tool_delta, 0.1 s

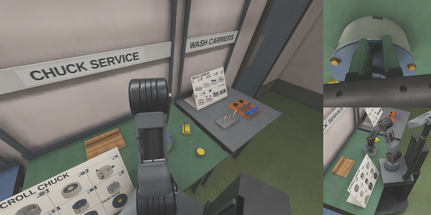R -48 672 437, 0 100 -1, -97 0 24, 19. Base. Head -59 41. Camera 765, 0 65 76, 100 0 0

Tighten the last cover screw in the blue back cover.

R500500499500500500500
